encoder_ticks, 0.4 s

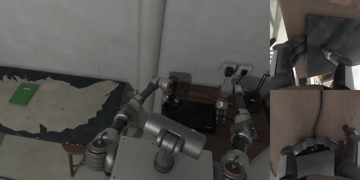R joints 62 28 -46 37 -133 99 0, 661 -390 8, -20 -9 -97, -98 1 20, 0, tips 0 -9 129, 23 77 145, 0 7 132, -23 78 145. L joints 59 -3 -42 42 -133 86 -61, 663 -48 28, 0 -28 -96, 0 -96 28, 42, tips 0 26 142, 23 -35 146, 0 -34 146, -23 -35 147. Torso joints 696. Base. Camera -229 52 1225, 63 12 -76, 19 -98 0
2758,2361,1526,2466,532,3175,2052,0,0,-9,129,23,77,145,0,7,132,-23,78,145,2717,2009,1574,2527,536,3021,1356,42,0,26,142,23,-35,146,0,-34,146,-23,-35,147,696,0,0,2048

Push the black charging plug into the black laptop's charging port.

2762,2358,1525,2455,528,3171,2046,0,0,15,108,23,77,145,0,-29,96,-23,78,145,2717,2002,1569,2509,530,3015,1352,69,0,50,145,23,-37,146,0,-38,146,-23,-38,147,695,0,0,2048
